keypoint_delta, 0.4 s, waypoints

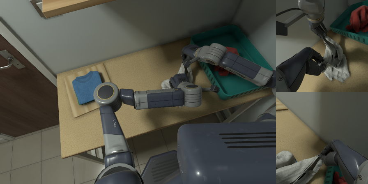R 185 736 554, -5 99 11, -41 -12 90, 0, tips 10 54 118, 18 49 123, 2 61 127, -12 51 121, -27 52 110. L 144 742 399, -1 99 11, 10 11 -99, 0, tips 17 -43 122, 22 -57 126, 4 -55 125, -12 -51 122, -28 -53 110. Base. Camera 1687, -8 88 46, 100 9 0

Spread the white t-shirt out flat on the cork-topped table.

R504477480499500502499499502t510518489i501489495m503485493r500499500l500500500 L464473485500501503500501503t500486494i498512495m500504498r500500500l500500500 B500500500
